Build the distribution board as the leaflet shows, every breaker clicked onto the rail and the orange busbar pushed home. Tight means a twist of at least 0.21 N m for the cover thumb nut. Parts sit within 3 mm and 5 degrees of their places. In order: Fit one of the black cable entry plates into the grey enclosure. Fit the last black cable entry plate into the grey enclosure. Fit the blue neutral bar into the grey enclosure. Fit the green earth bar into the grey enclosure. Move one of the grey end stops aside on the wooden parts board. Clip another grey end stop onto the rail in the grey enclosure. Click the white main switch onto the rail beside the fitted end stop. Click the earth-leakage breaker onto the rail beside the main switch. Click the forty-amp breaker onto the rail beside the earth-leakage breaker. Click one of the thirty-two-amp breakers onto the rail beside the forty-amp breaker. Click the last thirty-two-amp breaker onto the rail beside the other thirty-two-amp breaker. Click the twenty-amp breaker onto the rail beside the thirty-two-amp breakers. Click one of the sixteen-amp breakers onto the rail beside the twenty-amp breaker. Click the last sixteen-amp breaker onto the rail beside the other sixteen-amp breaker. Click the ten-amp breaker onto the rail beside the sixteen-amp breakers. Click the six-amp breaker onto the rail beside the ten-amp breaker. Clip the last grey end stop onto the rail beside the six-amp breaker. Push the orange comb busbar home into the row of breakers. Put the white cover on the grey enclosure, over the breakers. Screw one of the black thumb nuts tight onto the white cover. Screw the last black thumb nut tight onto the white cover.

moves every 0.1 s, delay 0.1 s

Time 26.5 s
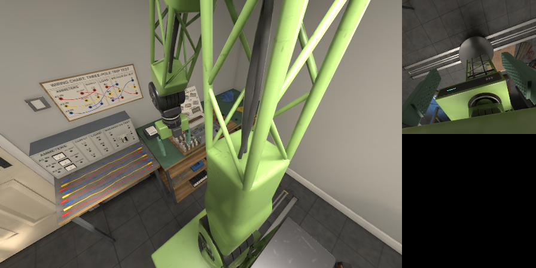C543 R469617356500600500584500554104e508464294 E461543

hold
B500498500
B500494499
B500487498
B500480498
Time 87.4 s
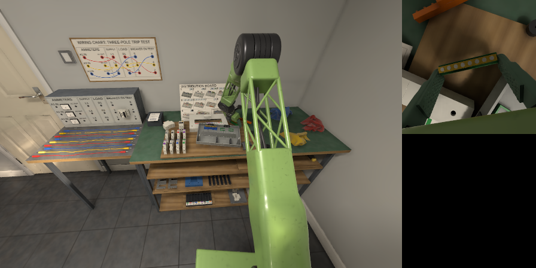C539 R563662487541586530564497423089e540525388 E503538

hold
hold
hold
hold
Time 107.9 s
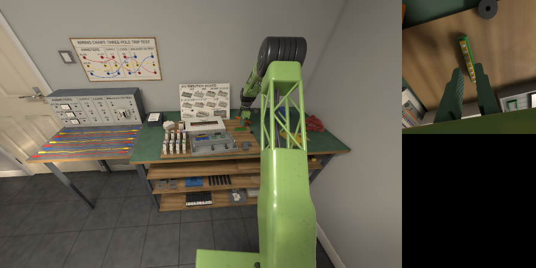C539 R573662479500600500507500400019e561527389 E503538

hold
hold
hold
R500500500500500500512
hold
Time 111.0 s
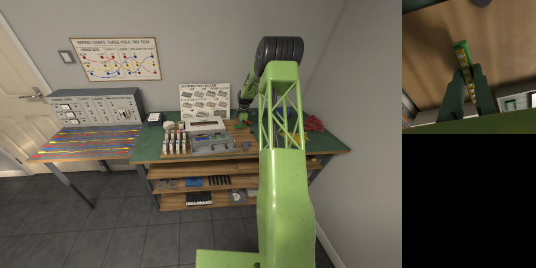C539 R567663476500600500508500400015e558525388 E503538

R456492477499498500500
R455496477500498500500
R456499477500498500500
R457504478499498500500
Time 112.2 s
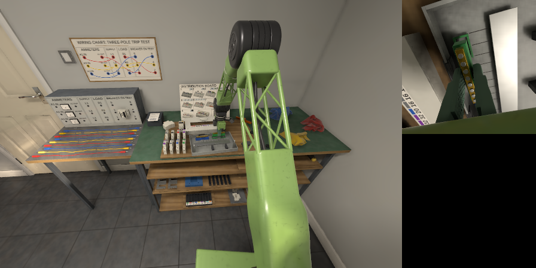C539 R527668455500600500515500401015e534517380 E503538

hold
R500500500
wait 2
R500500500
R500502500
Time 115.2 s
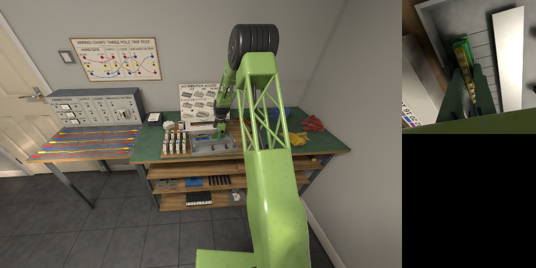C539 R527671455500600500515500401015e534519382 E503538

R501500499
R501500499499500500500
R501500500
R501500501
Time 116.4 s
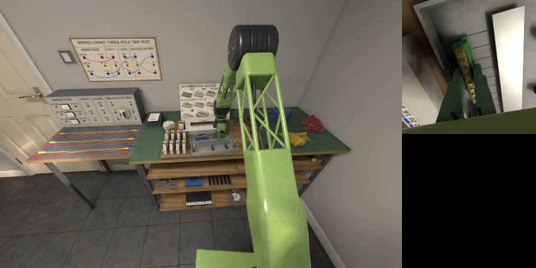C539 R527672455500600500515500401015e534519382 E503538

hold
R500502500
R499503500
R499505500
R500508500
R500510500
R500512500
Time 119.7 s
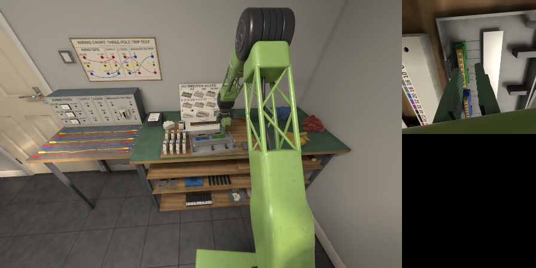C539 R534658452500600502537501407020e537510373 E503538

R527494483502471499500
R527496483501472499500
R526497483501472498500
R527498483502472498500
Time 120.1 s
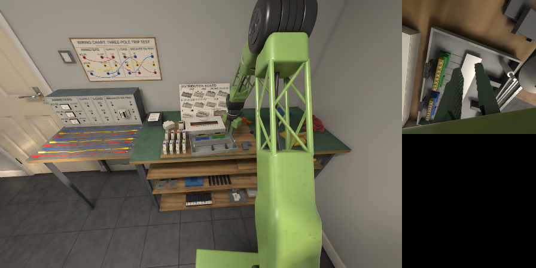C539 R545655444501600505572503431020e544505367 E503538

R527500483502472498500
R527501483502472498500
R526501483502472497500
R527504484501472497500
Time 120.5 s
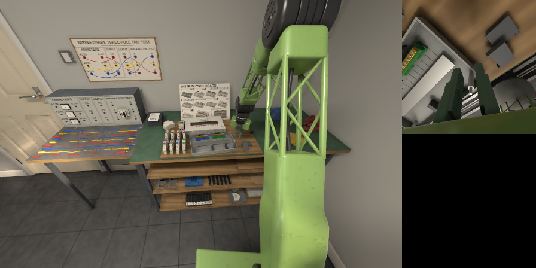C539 R557655437501600509594502467020e551501362 E503538

R526506484501473497500
R523509486501477498500
R517511489501482498500
R512513493501488498500
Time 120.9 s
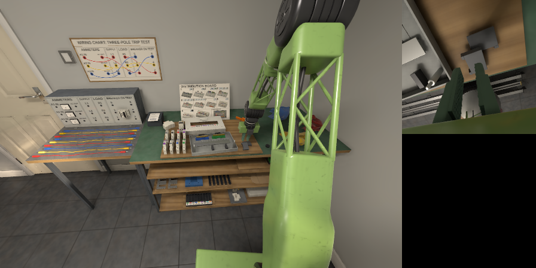C539 R568659430501599511600499507020e559500360 E503538

R505511496501494499500
R502509499
R500506500
R500504500
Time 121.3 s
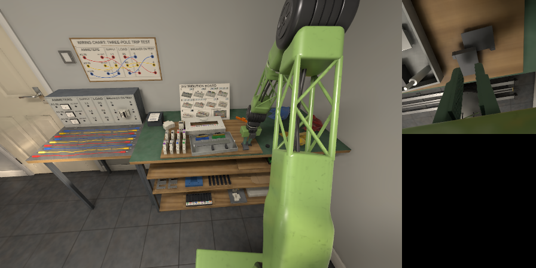C539 R570663429501599512599498512020e560501361 E503538

hold
hold
hold
R500499500500500500526
hold
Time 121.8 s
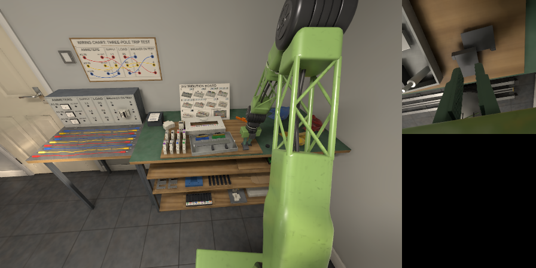C539 R570664429501599512599498512020e561502362 E503538

R500500500
hold
hold
hold
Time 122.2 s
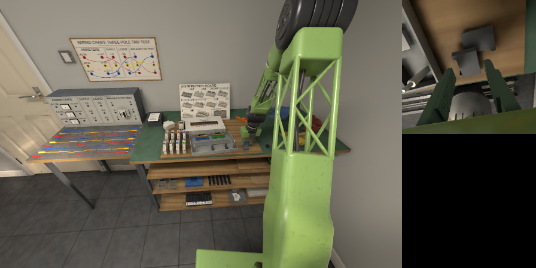C539 R570664429501599512599498512046e561502362 E503538

hold
R500505500
R500512501502501500500
R500516501503501501500
R501514500503501501500
R501510500
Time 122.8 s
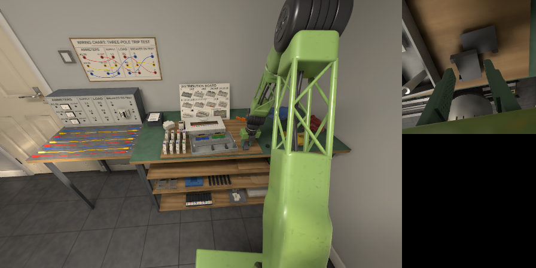C539 R570668429500599515599498511046e562505366 E503538

R500507500501501500500
hold
hold
hold
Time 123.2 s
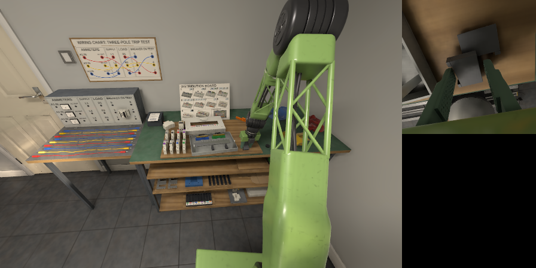C539 R570671429500599516600498510046e562505367 E503538

R499500500500500500473
hold
R500500500
hold
hold
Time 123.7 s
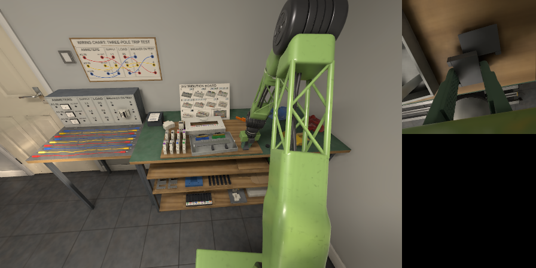C539 R570671429500599516600498510035e562505367 E503538

hold
R500497500
R500490500
R500485502499500500500
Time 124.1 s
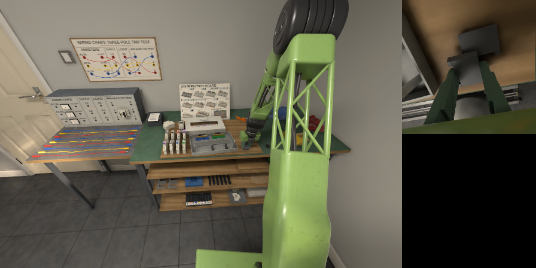C539 R570671429500599516600498510034e562505366 E503538

R498483508496500500500
R496486518492499499500
R493489530487499499500
R491495537484499499500
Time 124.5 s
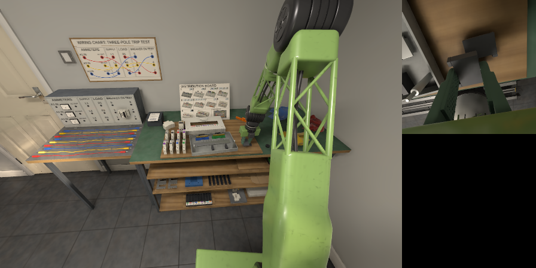C539 R569663435501600508599498511034e559505367 E503538

R490501539484499499500
R492505534486499499500
R494510525489499499500
R496512515493499500500
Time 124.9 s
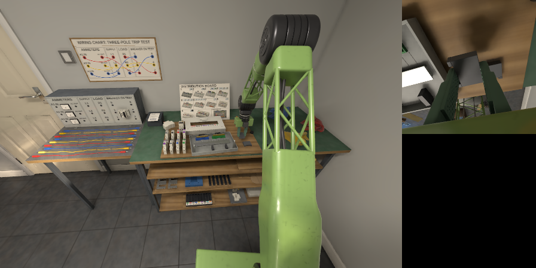C539 R565663448502599487599499512034e557515378 E503538

R498511507
R500509502
R500505500
R500503500
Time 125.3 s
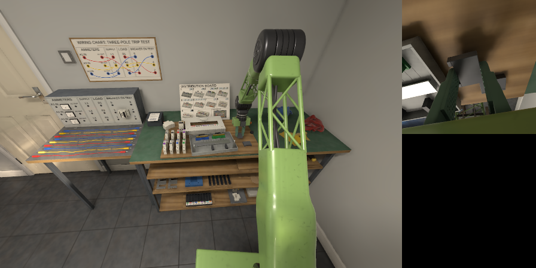C539 R564668452502598481599500513034e556522385 E503538

hold
hold
hold
R500501500
R500503500
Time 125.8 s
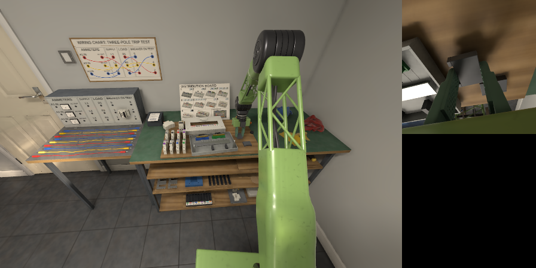C539 R564668453502598481599500513034e556522385 E503538

R500505500
R500505500
R500505500
R500505500
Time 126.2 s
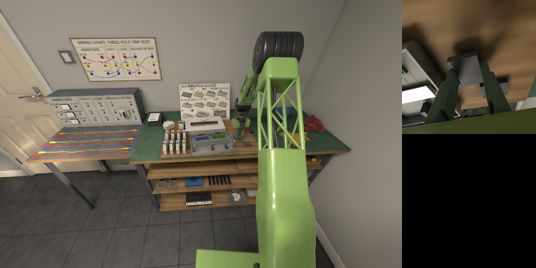C539 R564670452502598481599500513034e556523386 E503538

R501505500
R501505500
R500504500
hold
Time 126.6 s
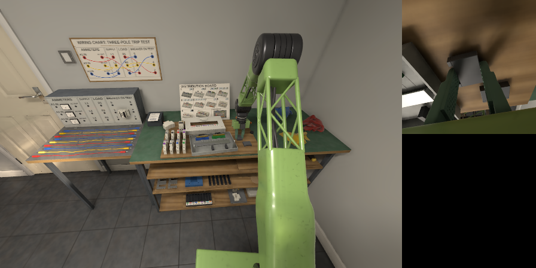C539 R564673452502598481599500513034e556525387 E503538

R500500500
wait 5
R500500500500500500510
hold
hold
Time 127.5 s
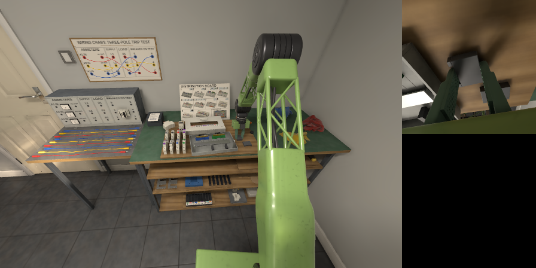C539 R564673452502598481599500513038e556525387 E503538

hold
R500499500
R500492500
R500484500
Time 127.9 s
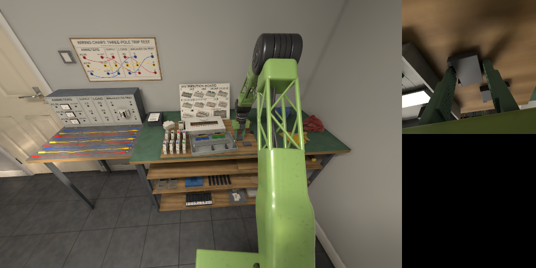C539 R564672452502598481599500513044e556525387 E503538

R502482497496500499500
R504486493491500499500
R507490487483500498500
R510490481476501497500
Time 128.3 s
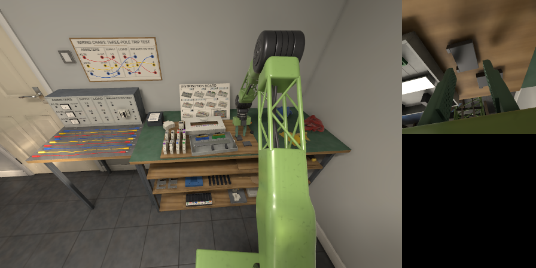C539 R566665450503596472599500513044e556523385 E503538

R512492479472501496500
R513492478470501496500
R513493478470500496500
R512495480471500497500
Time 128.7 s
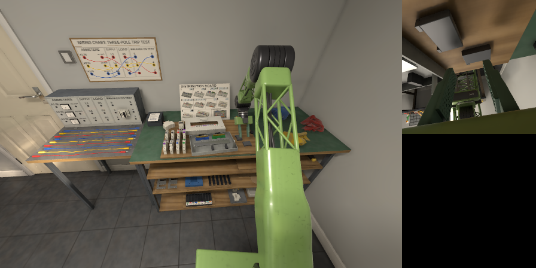C539 R572661440508574433599500512044e558537397 E503538

R510497483475500497500
R508500488480500497500
R504504492488500498500
R502508496494500499500
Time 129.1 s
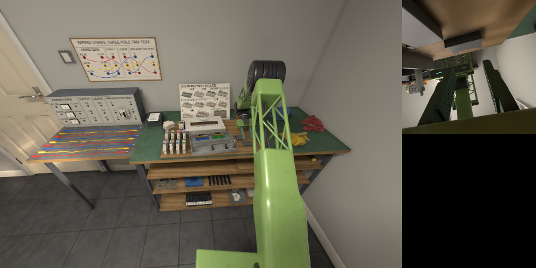C539 R575661435510553416599500511044e560547404 E503538

R501507498
R500505500
R500501500
hold
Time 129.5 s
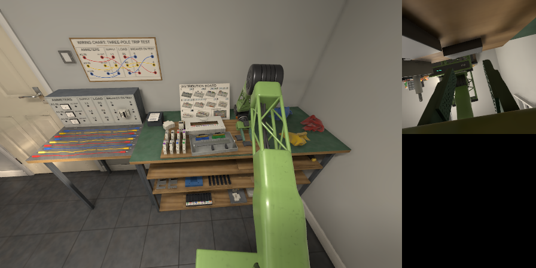C539 R575663434510550414599500511044e560551406 E503538

hold
hold
R500500500500500500519
hold
hold
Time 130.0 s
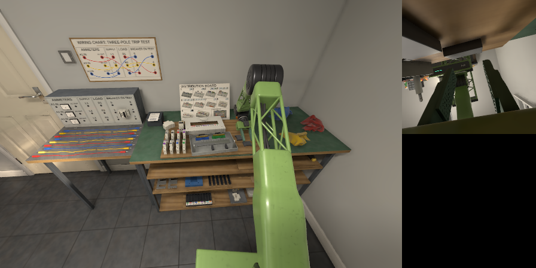C539 R575663434510550414599500511048e560551406 E503538

hold
R500501500
R500506500
R500511500500501500500
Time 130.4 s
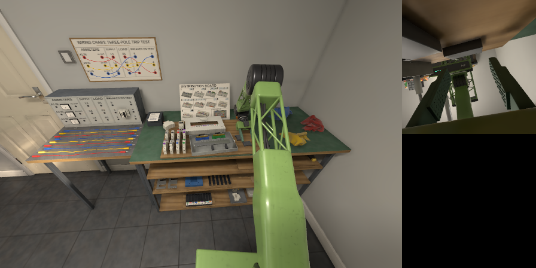C539 R575663434510550414599500511063e560552406 E503538

R500512499
R500510499
R500508500
R500506500
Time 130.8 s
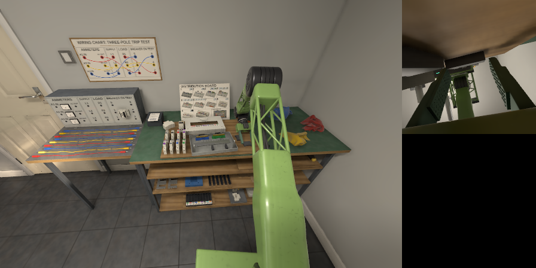C539 R575668434509550414599500511063e561555408 E503538

hold
hold
hold
R500500500500500500473
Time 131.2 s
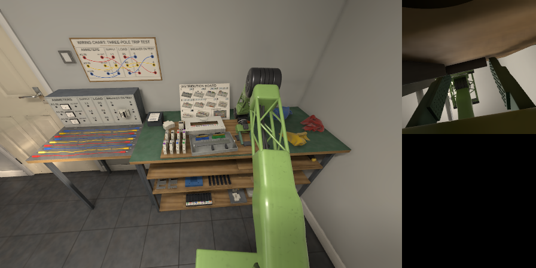C539 R575669434509550414599500511063e561555408 E503538

hold
hold
hold
hold
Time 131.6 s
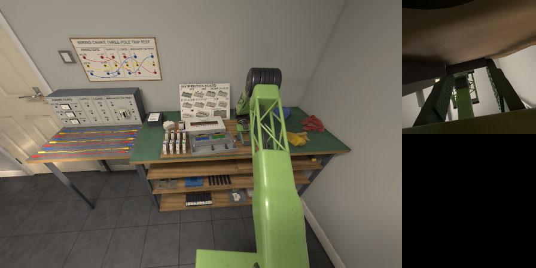C539 R575669434509550414599500511051e561555408 E503538

hold
R500498500
R500491500
R500482500
R500469500
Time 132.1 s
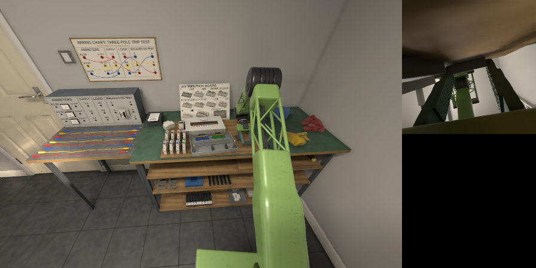C539 R575666434509550414599500511051e561552407 E503538

R500460500
R500457500
R500462500
R500471500
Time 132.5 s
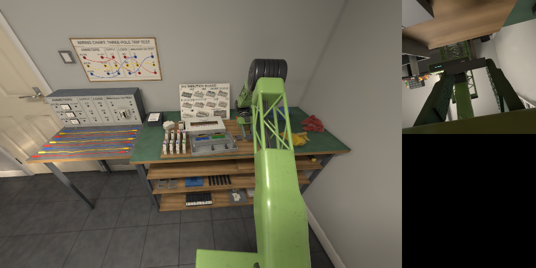C539 R575650434509550414599500511051e560542400 E503538

R500481499
R500491500
hold
hold
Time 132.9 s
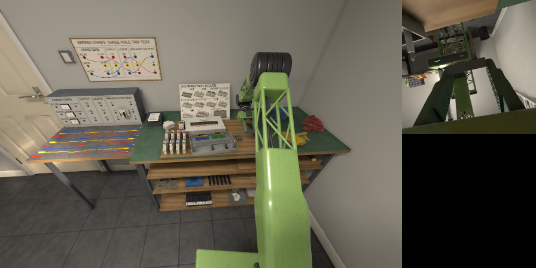C539 R575643434509550414599500511051e560539399 E503538

hold
B500501500
B499507501
B498519503
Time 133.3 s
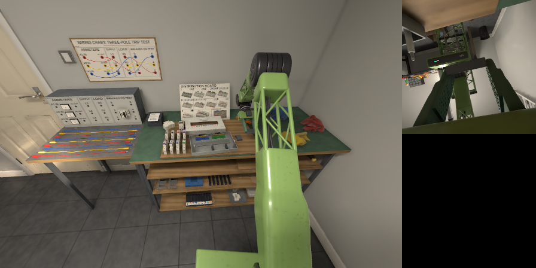C539 R575643434509550414599500511051e560540399 E503538

B496532505
B494544506
B494552507
R499500500 B494557508
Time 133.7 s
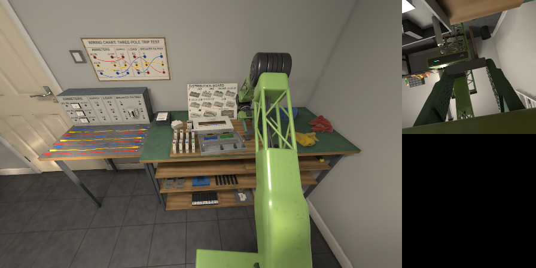C539 R575643434509550414599500510051e560540398 E503538

B493558509
B494556509
B495550508
B496541506
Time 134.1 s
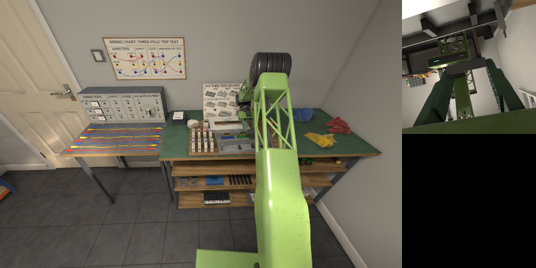C539 R575643434509550414599500511051e560539398 E503538

B498530504
B499518502
hold
hold
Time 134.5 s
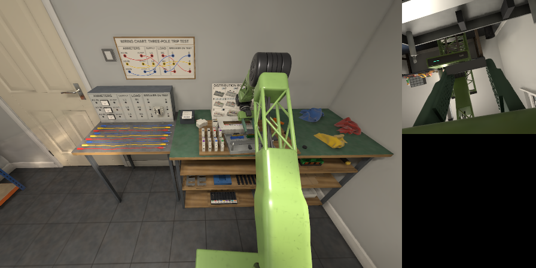C539 R575643434509550414599500511051e560539399 E503538

hold
hold
R500500500
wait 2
R498497500503501496500
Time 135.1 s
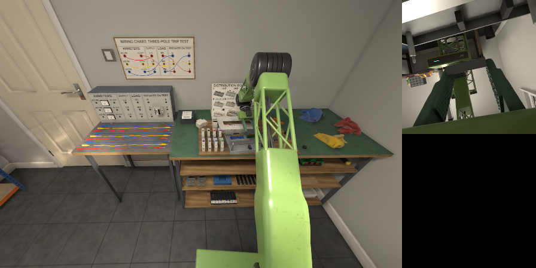C539 R575643434509550414599500511051e560539399 E503538

R495494500506503492500
R491495500511505486500
R489500501515508482500
R487503501518510479500
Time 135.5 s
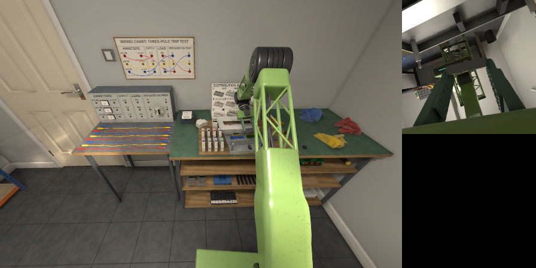C539 R572642434513558419599483504051e557535395 E503538

R488504501520511479500
R486506501520511480500
R486507501521512481500
R487508502521513481500
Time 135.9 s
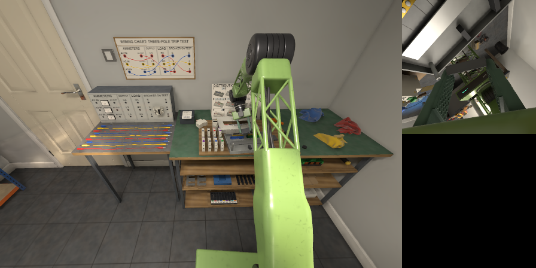C539 R567644434521573436587456479051e551525388 E503538

R487507502521514482500
R487508503522514484500
R487509502523515485500
R486508502523515486500
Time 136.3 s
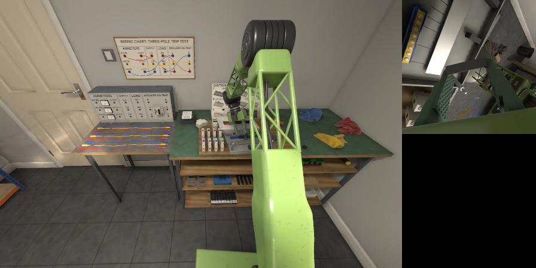C539 R560648435532585458563448442051e542515378 E503538

R486509502523515487500
R487509502523515488500
R488509502523515490500
R487511503523515492500
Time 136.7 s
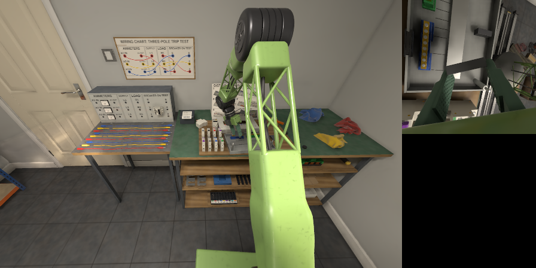C539 R555652436541589480538463415051e535510372 E503538

R488510503522514493500
R489510502520513494500
R490511502519512495500
R492512501515509496500
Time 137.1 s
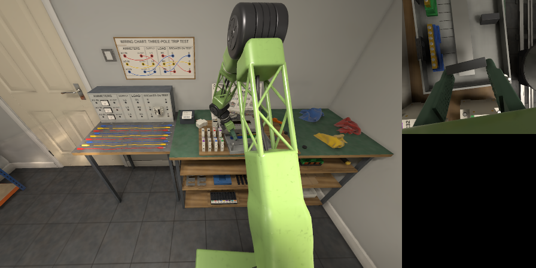C539 R551656437546589496519486403051e531508370 E503538

R494512500511507498500
R497512501506504499500
R499511500
R500508500501500500500
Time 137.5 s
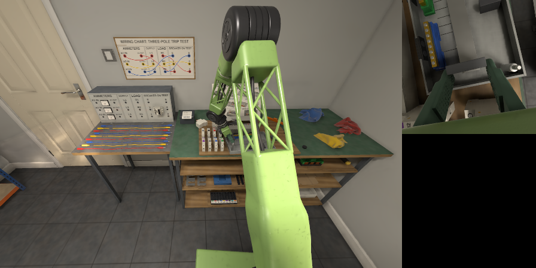C539 R548662438549587505511499401051e527510371 E503538

R500505500
hold
hold
hold
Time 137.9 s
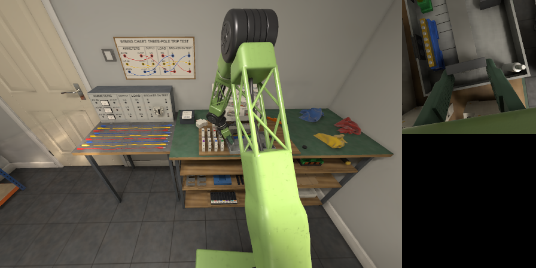C539 R548664437549587505511500401051e527511373 E503538

R500503500
R500507501500501499500
R500508501
R500508500
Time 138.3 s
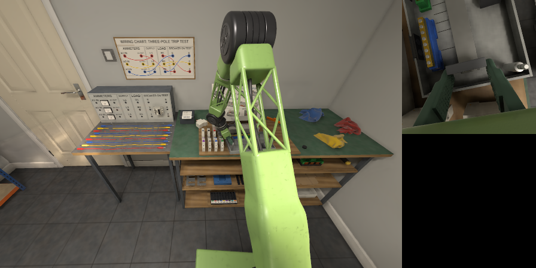C539 R548665438550587505510500400051e527512374 E503538

R501506500
R500506500
R500507500
R500509500
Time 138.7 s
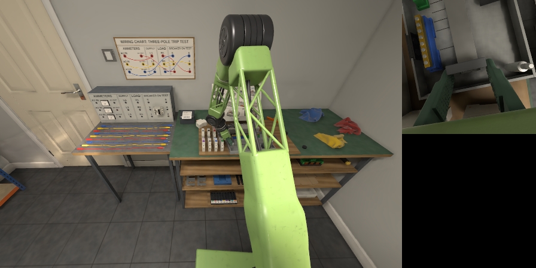C539 R548667438551586505510500400051e526514376 E503538

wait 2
R500505500
R500502500
R500500500
R500498500
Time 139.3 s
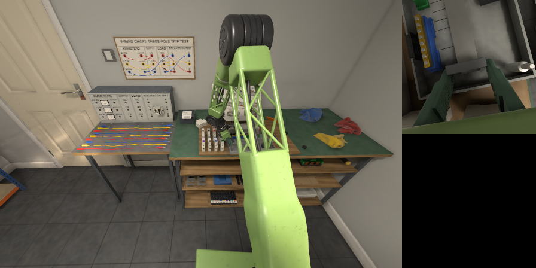C539 R548667438550586505510500400051e526514376 E503538

hold
hold
R500500500
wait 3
R500500500500500500525
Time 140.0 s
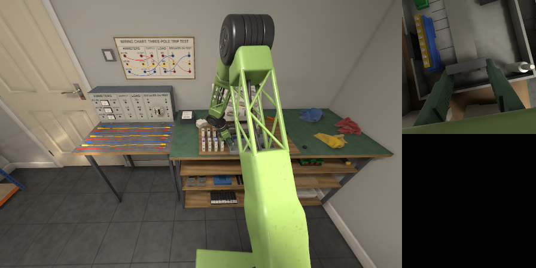C539 R549667438550587505510500400051e526513375 E503538

hold
hold
hold
hold
